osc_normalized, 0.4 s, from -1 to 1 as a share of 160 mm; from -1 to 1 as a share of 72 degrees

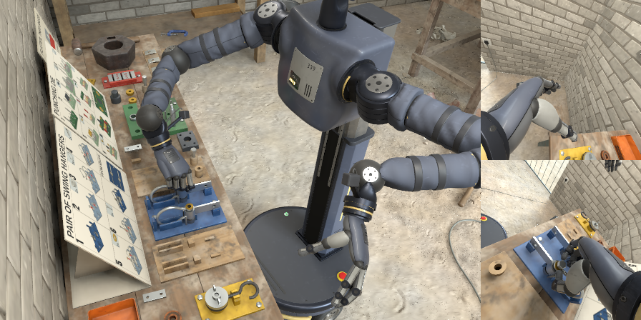R 502 -37 61, 0 -1 -100, -15 99 -1, 14, tips 17 26 107, 18 67 108, 6 43 73, -10 40 64, -22 40 57. L 447 483 247, 78 -13 -61, -4 -99 15, 96, tips 15 12 123, 21 -106 124, 4 -106 125, -13 -107 122, -28 -104 102. Base. Camera 864 797 1025, -41 -60 -69, -84 54 3

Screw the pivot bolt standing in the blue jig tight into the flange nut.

[-0.014, 0.006, 0.007, 0.000, 0.005, 0.545, 0.70, 0.000, 0.000, 0.000, 0.000, 0.000, 0.000, 0.000, 0.000, 0.000, 0.000, -0.001, 0.008, 0.000, -0.001, 0.007, 0.000, 0.000, 0.000, 0.000, 0.000, 0.000, -1.00, 0.000, 0.000, 0.000, 0.000, 0.000, 0.000, 0.000, 0.000, 0.000, 0.000, 0.000, 0.000, 0.000, 0.000, 0.000, 0.000, 0.000, 0.000]
